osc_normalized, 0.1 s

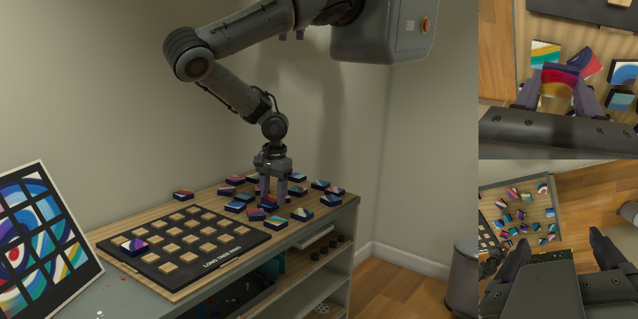R 407 -157 508, 0 0 -100, 0 -100 0, 94. L 165 244 84, 0 0 -100, 100 -2 0, 49. Base. Camera -545 1195 577, 63 -71 -31, -75 -66 1

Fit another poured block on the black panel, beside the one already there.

[0.000, 0.000, 0.000, 0.000, 0.000, 0.000, -1.00, 0.033, 0.178, 0.009, 0.000, 0.000, 0.000, 0.15, 0.000, 0.000, 0.000]
